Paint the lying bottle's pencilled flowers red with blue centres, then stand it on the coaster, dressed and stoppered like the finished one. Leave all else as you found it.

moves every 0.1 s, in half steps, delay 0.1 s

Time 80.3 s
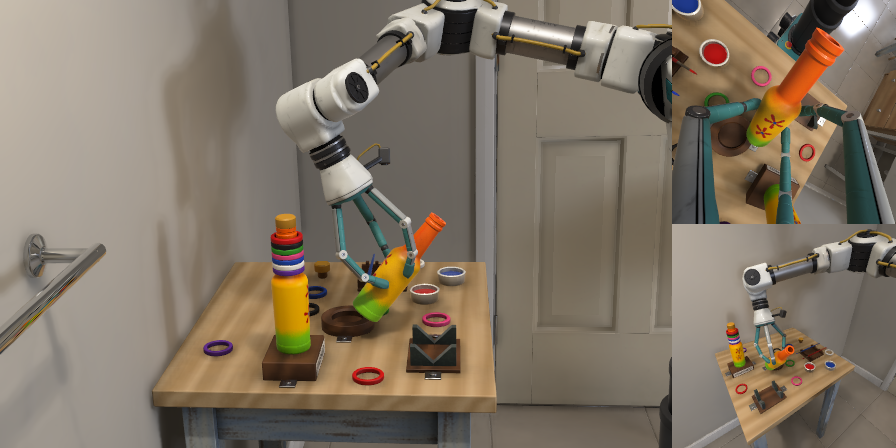C518 R516635596545589488491492401048t500456698i519514697m481514697e548545666

R459488544488600450500e514564563
R460490545483600453500e526586589
R465490546477598456500e546604615
R468494546468598464500e574610640
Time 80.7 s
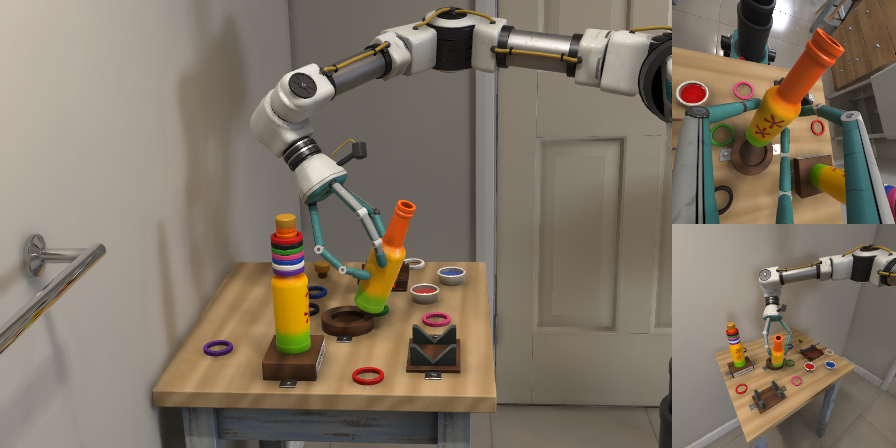C518 R510633601552573455438496422048t500455698i519514697m481513697e549554675

R472496547460600473500e599612654
R475500547455600482500i496474494e626616656
R477502544452600487500e648612646
R478504540453598490500e654606625
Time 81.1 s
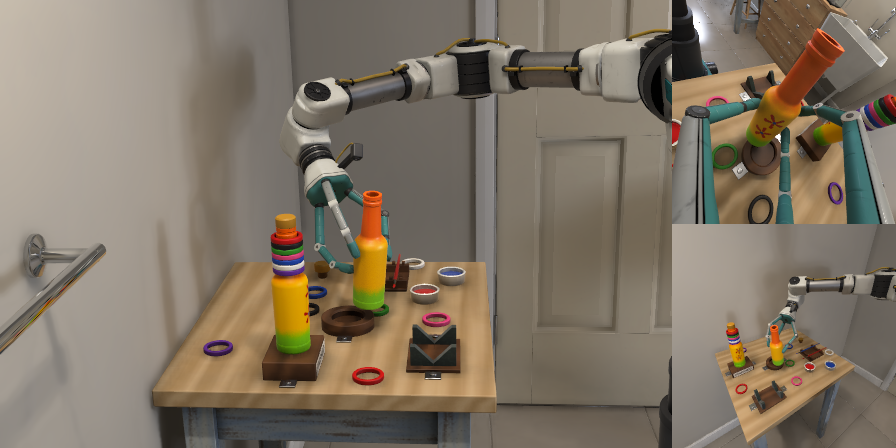C518 R503632606527553419406496466048t500455698i519514697m481513697e563571699

R481508534453594493500e652600599
R485514526461578495500e626584568
R490520518473554497500e589564538
R493518508484532500500e552546516
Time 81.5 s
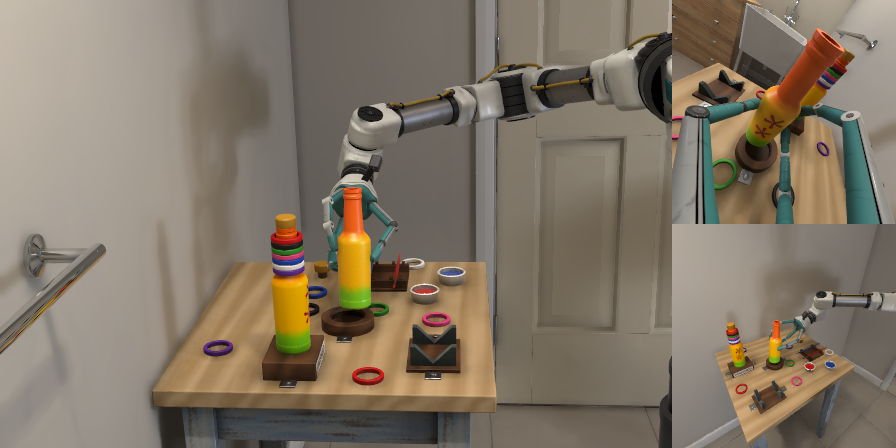C518 R497632611484531406401498516048t500455698i519514697m481513697e586587717

R497514500492516501500e529534504
R500508497e514526499
hold
R503500497
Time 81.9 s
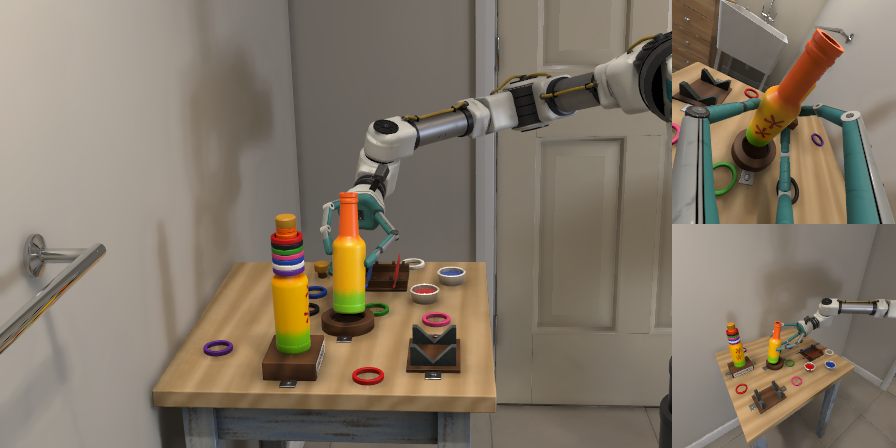C518 R495634612475526407403499526048t500455698i519514697m481513697e593593719

hold
hold
hold
R500498497504502498500
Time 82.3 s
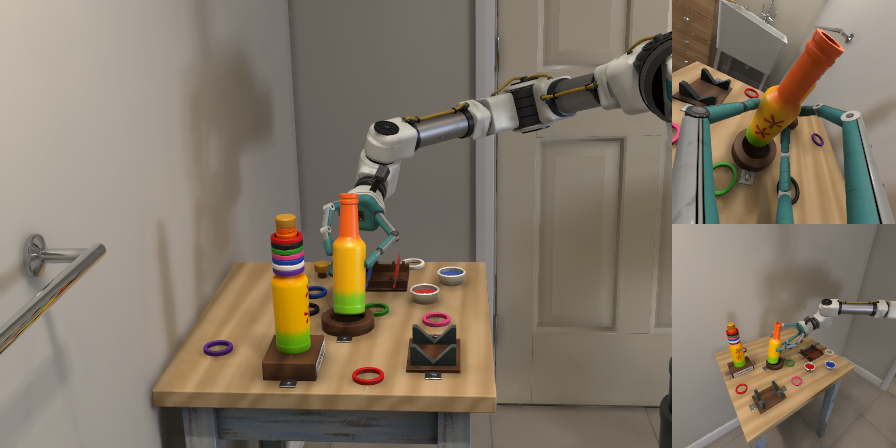C518 R495635612475526407403499526048t500455698i519514697m481513697e594594719

R500498497508502497500
R498498496518500497500
R495498496525500496500
R494504495528500495500
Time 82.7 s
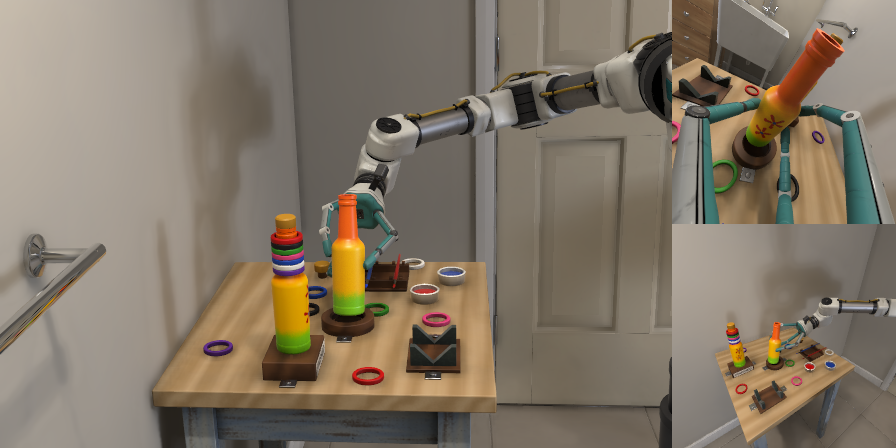C518 R495635612475531408404499526048t500455698i519514697m481513697e593592720

R495510496525500496500
R498516496
R500518497
R501518498
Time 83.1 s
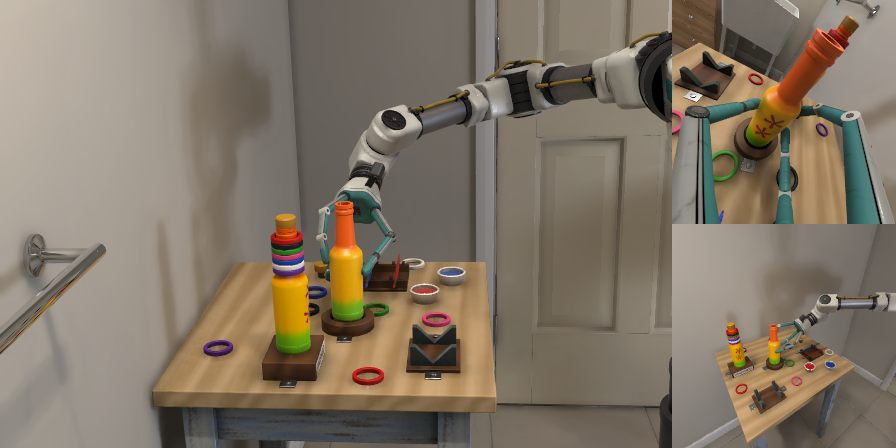C518 R494638612476543413403498526048t500455698i519514697m481513697e590586719

R501512498
R501506498
Rt500537491i497475495
hold
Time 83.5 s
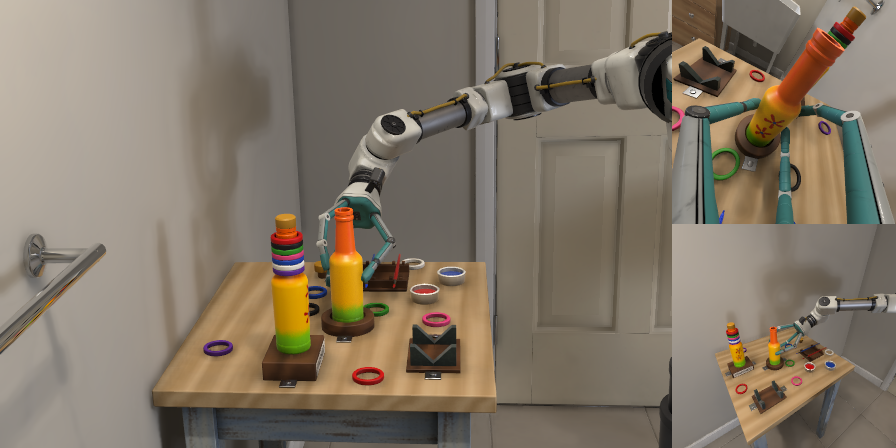C518 R494640612476543413403498526048t500455698i519514697m481513697e589587719

hold
R503500497t500519497i495491498m504492498
Rt500500501i499500500m499500500
Rt500499500i501500500m499500500
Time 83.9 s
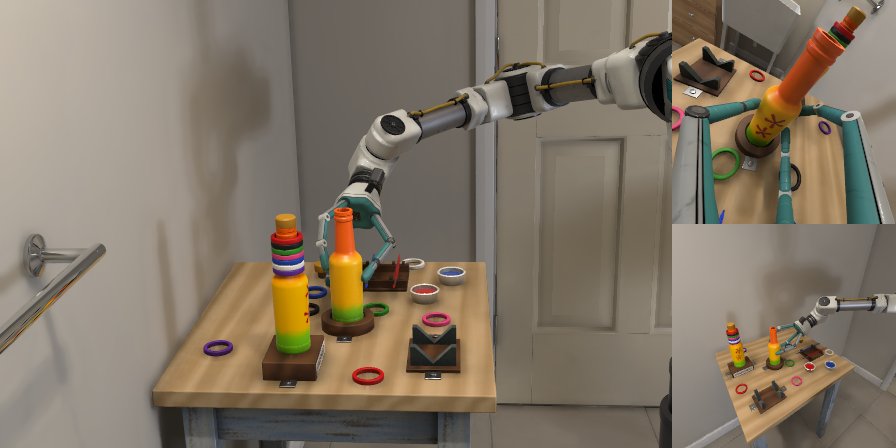C518 R494640612476543413403498526049t500455698i519515698m482514697e589587719

Rt500498500i502499500m498500500
Rt500499499i502500499m497500500
Rt500498500i502500500m497501500
Rt500492500i514506500m487506501
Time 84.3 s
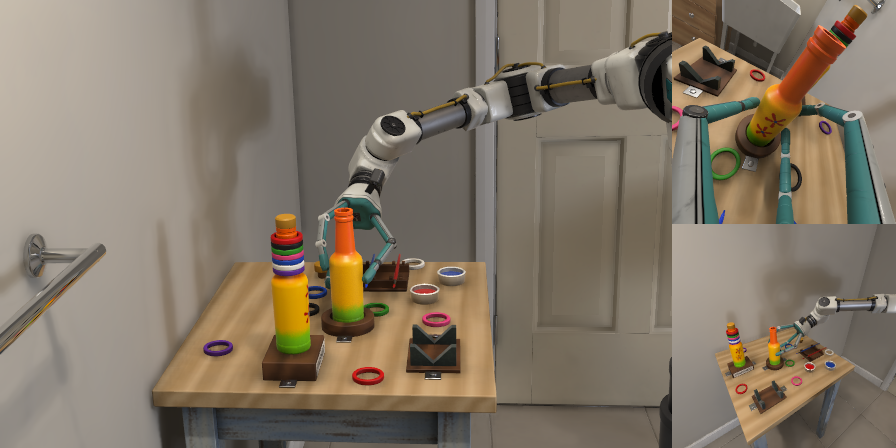C518 R494641612476543413403498526054t500452698i521516697m479515697e589587719

Rt500487501i527512501m478511502
Rt500486501i524511502m477511502
Rt500493501m485507501
Rt500499500m493503500
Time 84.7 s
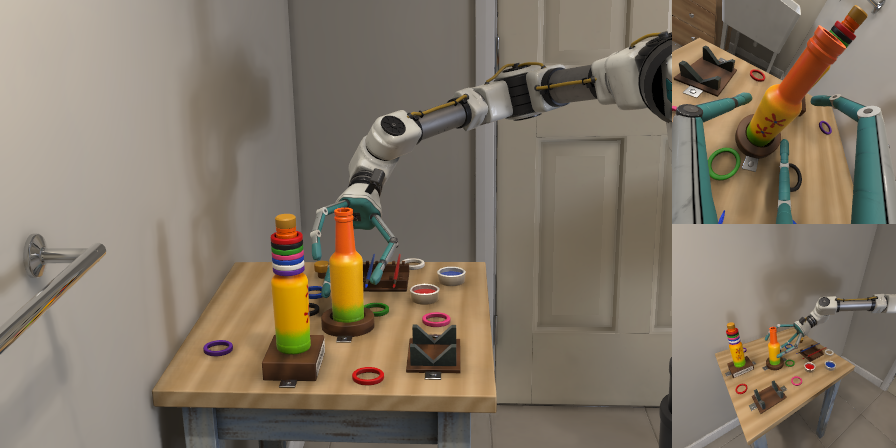C518 R494641612476543413403498526100t500437699i547528699m456526699e589587719

Rt500503500
Rt500504500
Rt500504500
Rt500504500
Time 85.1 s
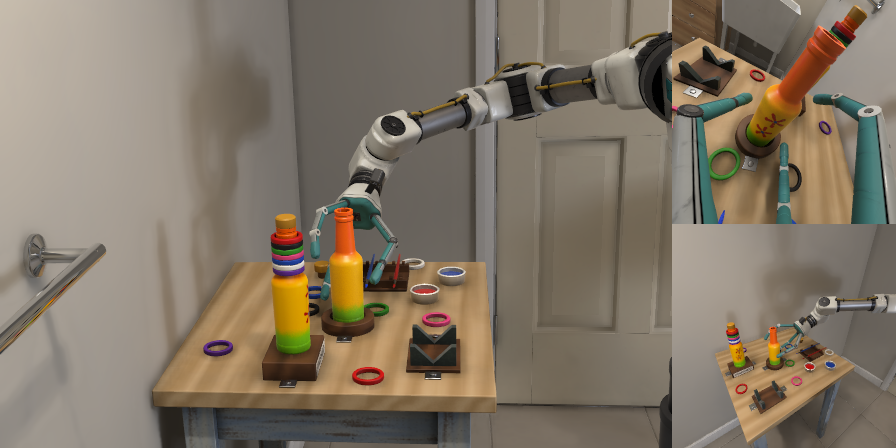C518 R494641612476543413403498526102t500440700i549528700m452528699e589587719

hold
hold
hold
R505490507
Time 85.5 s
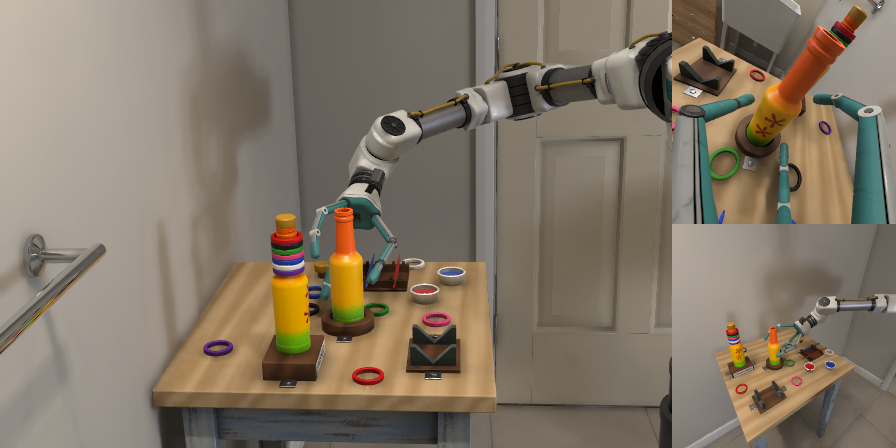C518 R494641612476543413403498526100t500443700i549528700m452528699e589587719

R508478518
R514460539e528478519
R518446553
R518446553
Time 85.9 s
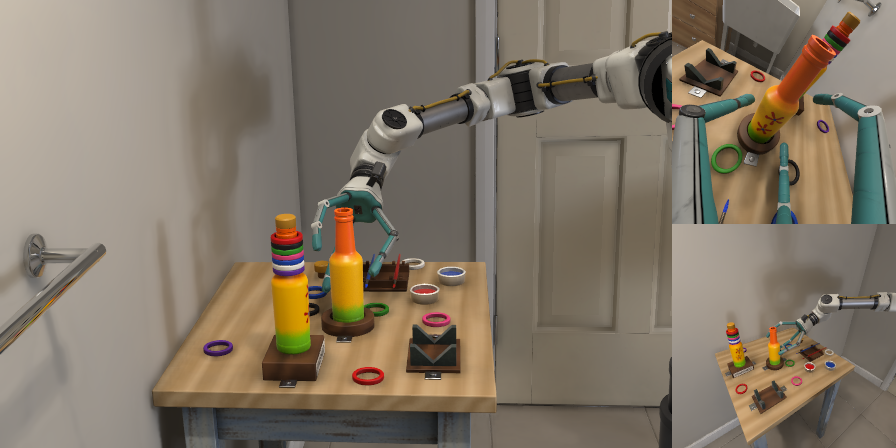C518 R495637616475543413404498526100t500443700i549528700m452528699e591586720

R515456540
R510472522500500500500
hold
R503494503
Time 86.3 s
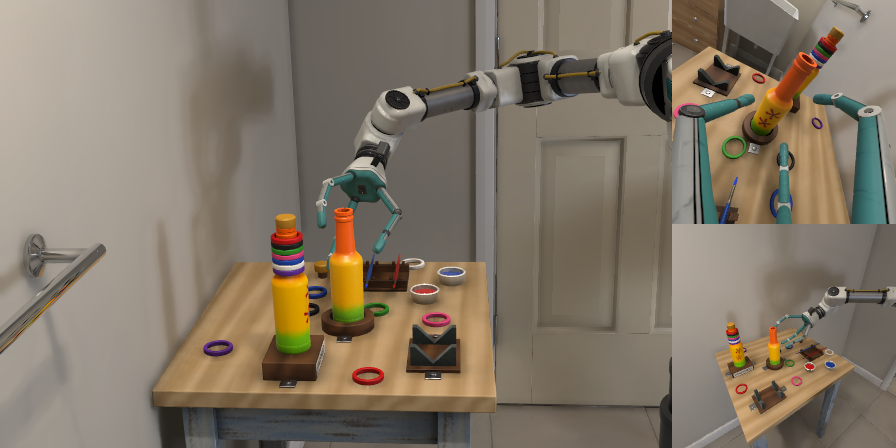C518 R497631622475543413404498526100t500443700i549528700m452528699e596582724

hold
R501498498
hold
hold
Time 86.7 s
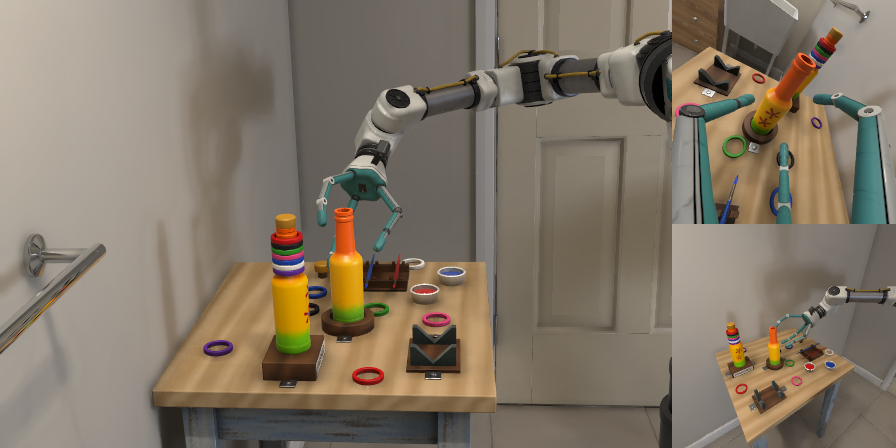C518 R497631623475543413404498526100t500443700i549528700m452528699e597581724

R503496497e500504503
Re499508504
R503494497e499514507
Re501520508
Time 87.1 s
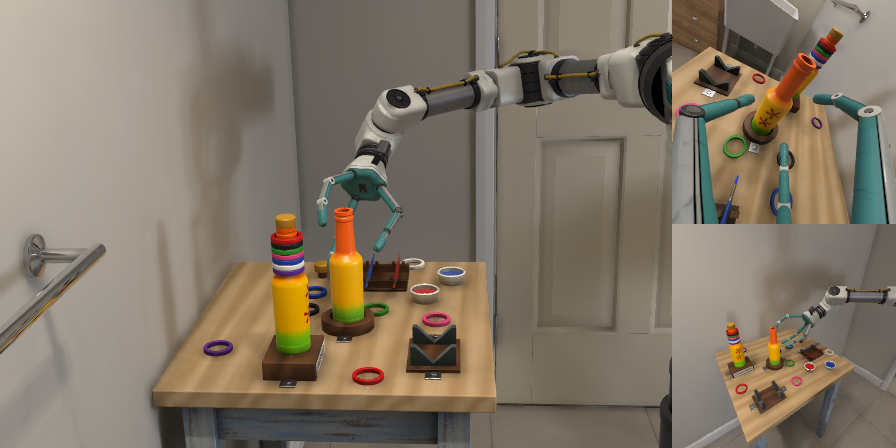C518 R497631623475543413404498526100t500443700i549528700m452528699e597582724

Re499524510
R501494498e501530511
Re499534513
Re498538514
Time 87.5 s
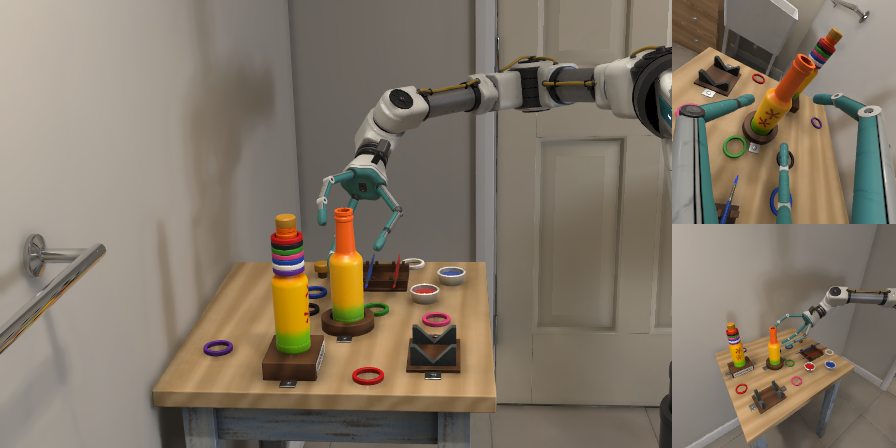C518 R497630623475543413404498526100t500443700i549528700m452528699e597585726

Re498540514
Re498540514
Re497540513
Re497540513
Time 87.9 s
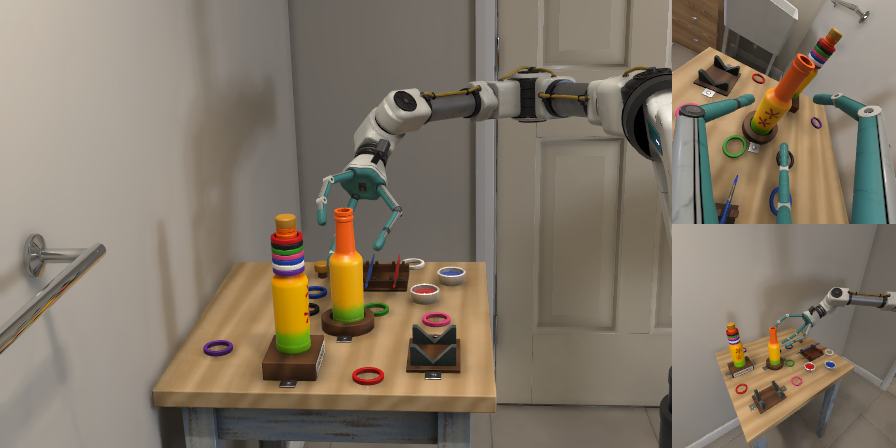C518 R497630623475543413404498526100t500443700i549528700m452528699e596590728

Re497540513
R501498496e494540513
R503500497e494540513
Re494536510
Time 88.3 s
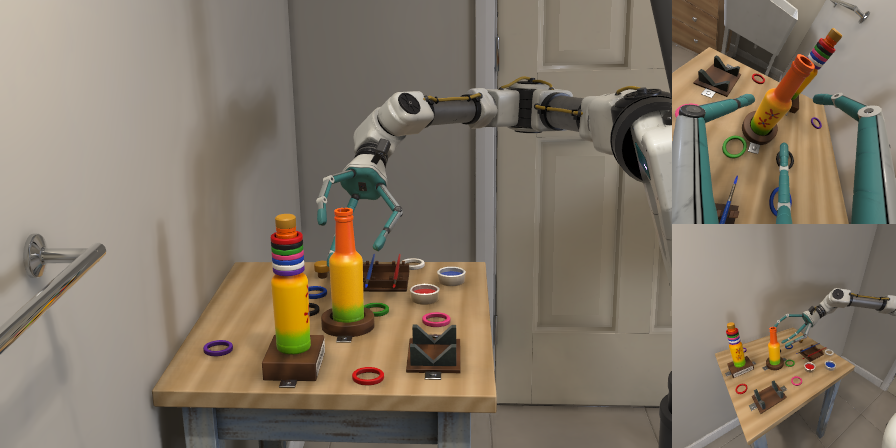C518 R497630623475543413404497526100t500443700i549528700m452528699e596596730

hold
R503498497e496522505
Re497516503
hold
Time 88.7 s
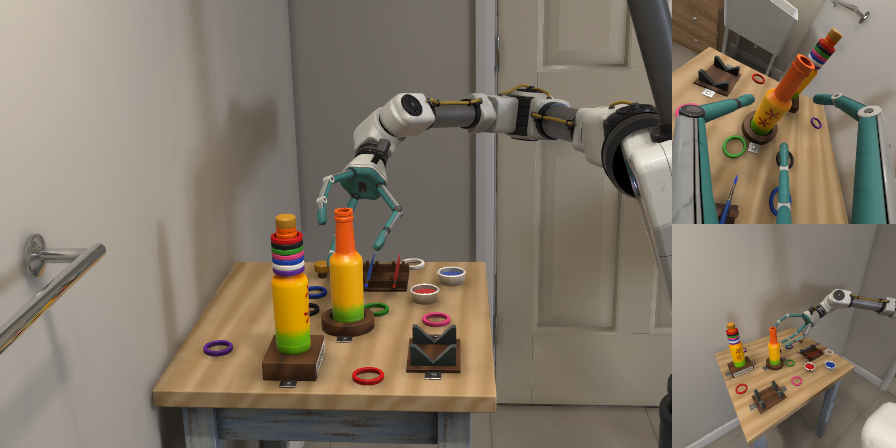C518 R497630623475543413404497526100t500443700i549528700m452528699e595600731

hold
hold
hold
R500500497
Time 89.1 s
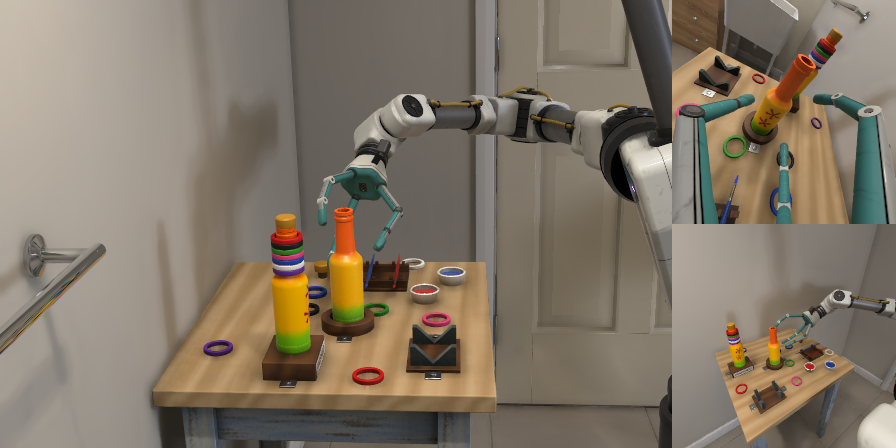C518 R497630623475543413404497526100t500443700i549528700m452528699e595602732

hold
Rt500502500i499499500m502499500
R497496503503500500500t500508500i494496500m507496500
R491494513507500498500t500512500i490494500m511494500
